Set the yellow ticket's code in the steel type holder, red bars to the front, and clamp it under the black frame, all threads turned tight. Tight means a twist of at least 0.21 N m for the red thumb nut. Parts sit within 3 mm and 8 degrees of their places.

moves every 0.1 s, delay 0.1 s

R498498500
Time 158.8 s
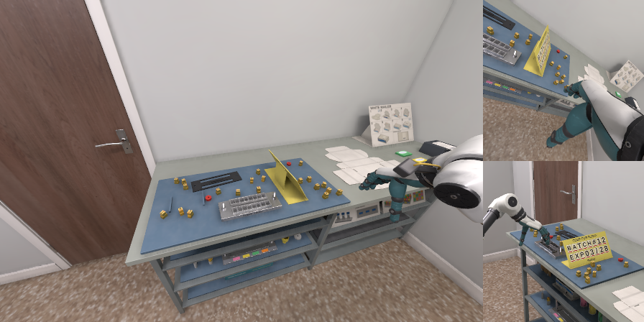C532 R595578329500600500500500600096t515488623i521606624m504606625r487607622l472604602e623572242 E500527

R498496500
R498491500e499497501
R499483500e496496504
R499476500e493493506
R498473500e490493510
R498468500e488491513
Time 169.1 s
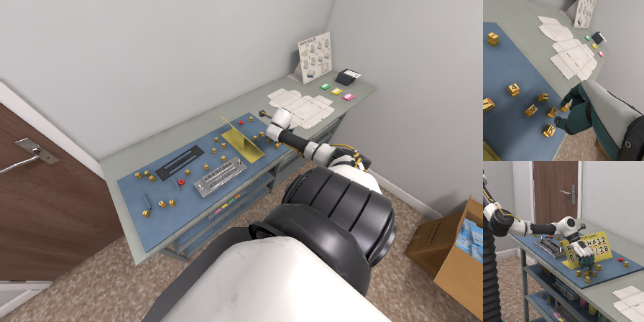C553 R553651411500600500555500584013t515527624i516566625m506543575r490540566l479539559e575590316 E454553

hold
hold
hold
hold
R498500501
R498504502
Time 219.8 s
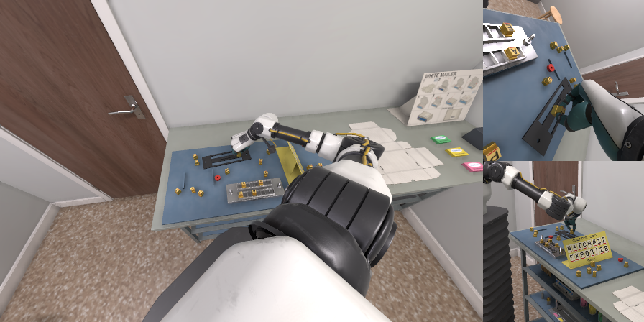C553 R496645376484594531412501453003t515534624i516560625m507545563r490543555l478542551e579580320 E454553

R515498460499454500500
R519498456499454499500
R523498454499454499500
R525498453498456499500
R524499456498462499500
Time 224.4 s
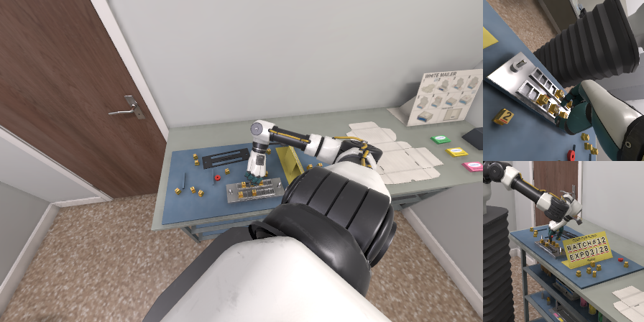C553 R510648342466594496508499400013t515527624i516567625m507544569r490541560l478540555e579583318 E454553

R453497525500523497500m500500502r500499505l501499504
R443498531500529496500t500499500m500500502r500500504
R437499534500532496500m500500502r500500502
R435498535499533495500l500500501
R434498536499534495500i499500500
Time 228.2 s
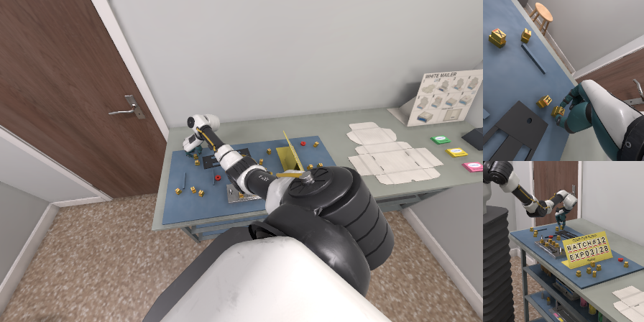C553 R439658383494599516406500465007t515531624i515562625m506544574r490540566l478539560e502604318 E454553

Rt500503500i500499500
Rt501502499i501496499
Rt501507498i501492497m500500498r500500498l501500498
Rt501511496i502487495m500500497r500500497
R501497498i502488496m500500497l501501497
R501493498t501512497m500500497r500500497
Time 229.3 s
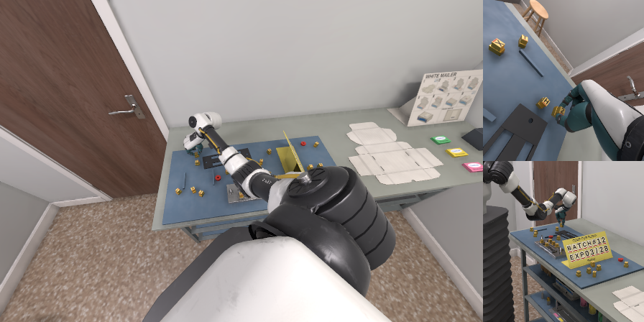C553 R443651382495599517404500473004t515533624i516559625m507544568r490540560l479540555e509608315 E454553

R541476474500528500500m500500497r500501498l500501498
R550482470500534500500
R557489465500540500500
R562494461499543500500m500501498r500501499l500501499
R562496462500543500500
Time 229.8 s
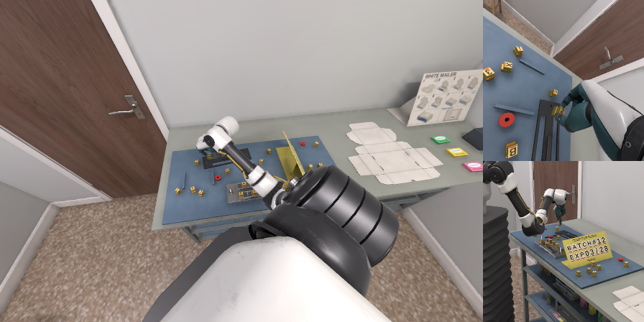C553 R464642369504598517403500522004t515533624i516559625m507544564r490541558l478541552e535619301 E454553

R562498463500543499500
R562499463500544499500t502511496r499501499
R562499464499544499500
R560500466499542499500
R554500470500537499500
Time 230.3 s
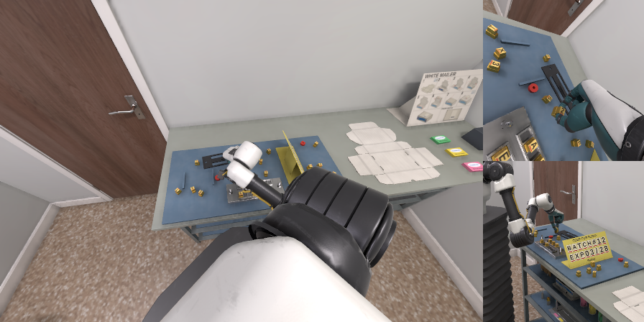C553 R494641352513599510441499581004t515533624i516559625m507545563r490542556l478541551e560620279 E454553

R543500475500530499500
R530500483500522499500
R518500489499514499500
hold
hold
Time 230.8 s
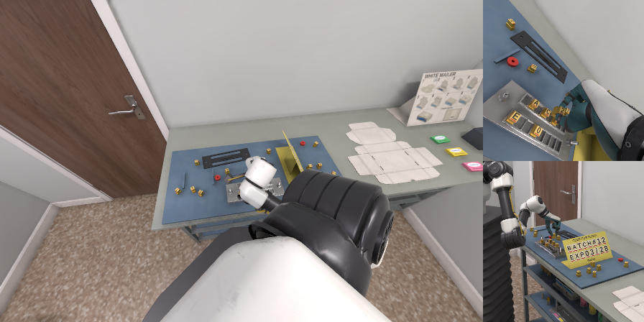C553 R514641341516599504482499598004t515533624i516559625m507545563r490542556l478541551e570615267 E454553

R498499500500500499500
hold
hold
hold
hold
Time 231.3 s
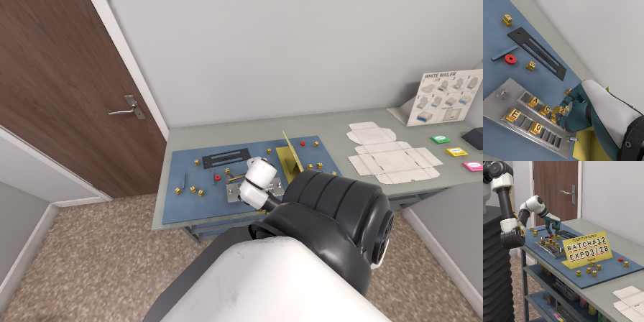C553 R515641340517599503484500599004t515533624i516559625m507545563r490542556l478541551e570615267 E454553

hold
R497500501
R496500501
hold
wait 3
B492499499
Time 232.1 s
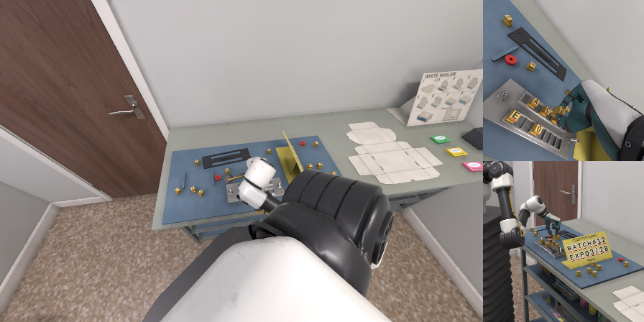C553 R514641341517599503484500599004t515533624i516559625m507545563r490542556l478541551e569616266 E454553

B479496498
B466493497
B462492496
B469494497
B484497498
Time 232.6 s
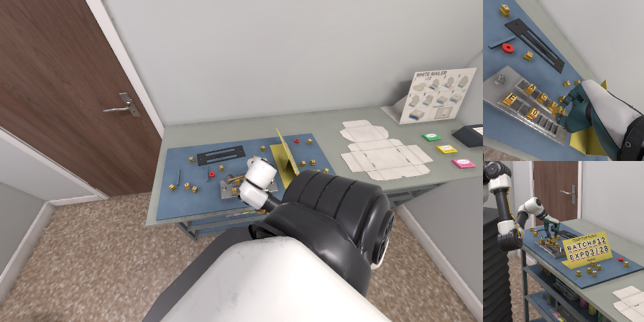C553 R515641340517598503484500599004t515533624i516559625m507545563r490542556l478541551e572615266 E454553

hold
hold
hold
hold
hold
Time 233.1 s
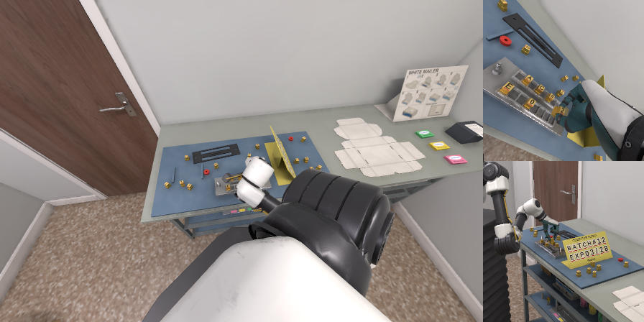C553 R514642341517598502484500599004t515533624i516559625m507545563r490542556l478541551e569617266 E454553

hold
hold
hold
hold
hold
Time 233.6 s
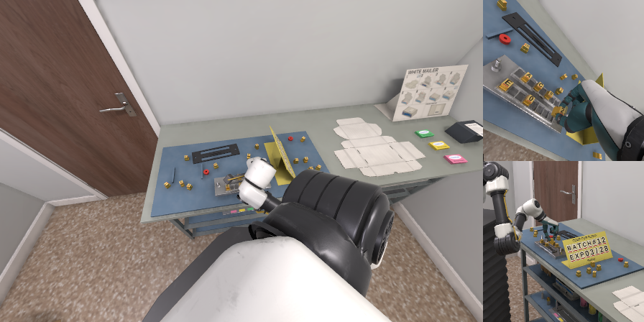C553 R514641341517599503484500599004t515533624i516559625m507545563r490542556l478541551e568616267 E454553

R498501499
R499505499
R499510499
R499513500
R498512500
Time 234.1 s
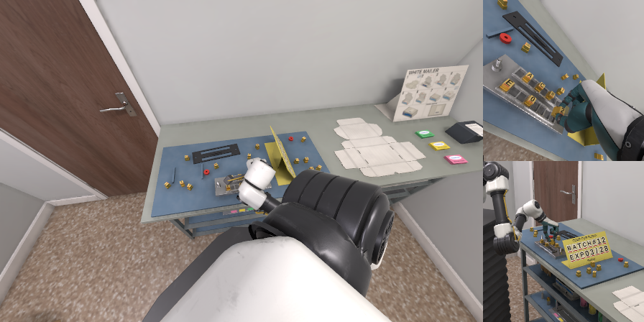C553 R514643341517598503484500599004t515533624i516559625m507545563r490542556l478541551e569616265 E454553

R498508500
R498504500
hold
hold
hold
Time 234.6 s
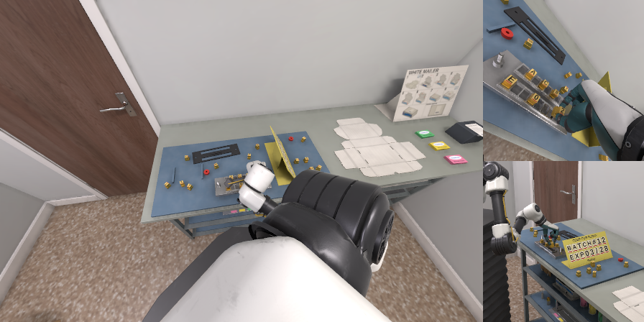C553 R514648341517598503484500599004t515533624i516559625m507545563r490542556l478541551e568617263 E454553

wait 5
R498501499500501500500
R498503499501502500500
R497505499501502500500
R497506500
R498507500
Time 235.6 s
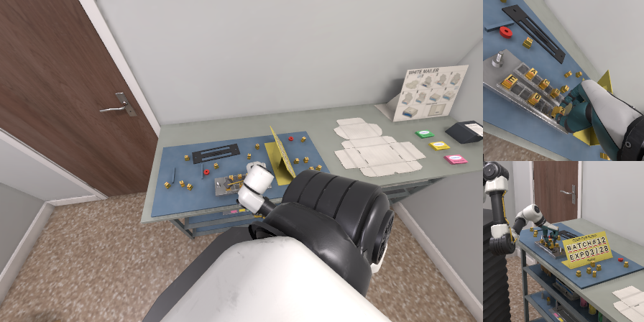C553 R514649341517599503486499599004t515533624i516559625m507545563r490542556l478541551e566617261 E454553

R499507500
R499505500
R499503500
hold
R498500500
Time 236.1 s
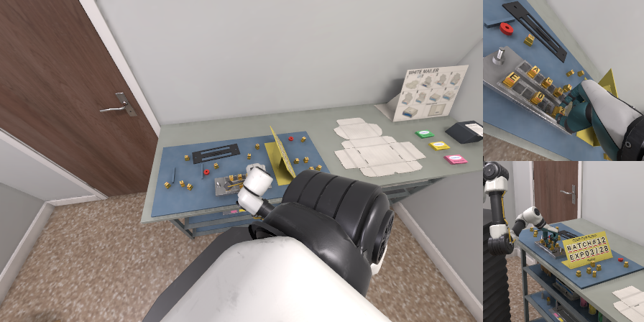C553 R514652341517599503486499599004t515533624i516559625m507545563r490542556l478541551e566618260 E454553

hold
R498499500
hold
hold
hold
R499498500
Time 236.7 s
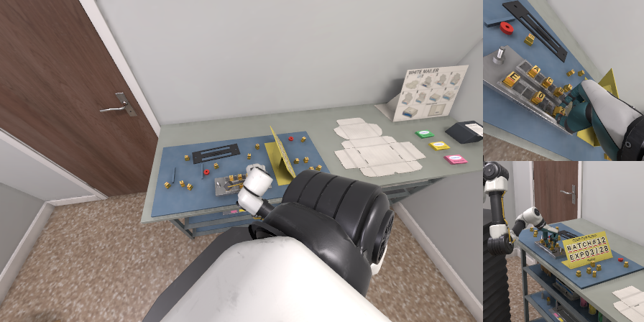C553 R514653341517599503486499599004t515533624i516559625m507545563r490542556l478541551e566618259 E454553

hold
hold
hold
R498501499
R498502499t500508498i501492497
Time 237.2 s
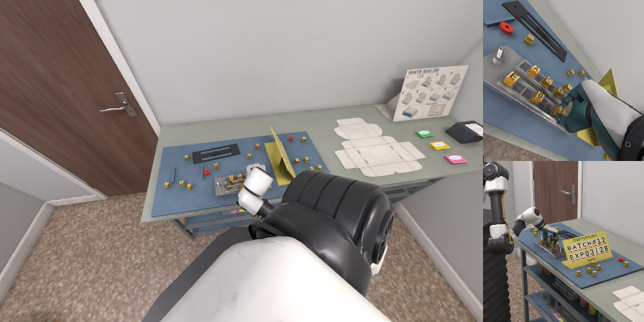C553 R514652341517599503486499599004t515533624i516559625m507545563r490542556l478541551e566617260 E454553

R499502500t500503499i500497499
R499501500t500499500i500501500
Rt500497500i500503500
R498499500t500495500i500505500
R498494500
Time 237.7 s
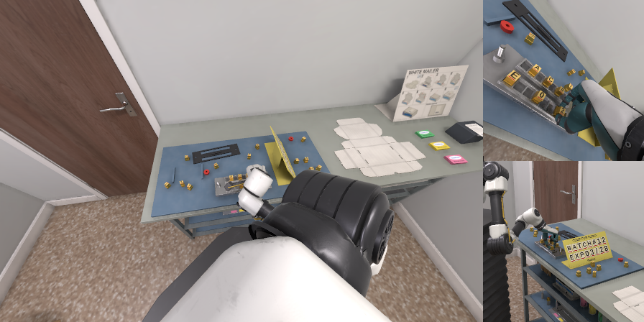C553 R514653341517599503486499599008t515531624i516561625m507545563r490542556l478541551e566617259 E454553

R497489500t500498500i499504500m500500502r500499502l500499501
R493484502500497500500t500499500m500501504r501497503l500499504
R486483506500494501500i499502500m500497505r500499506l500499503
R473487513500486501500i500501500m500499504r500499504l501499505
R460493519499480502500m499499507r500500503l501499504
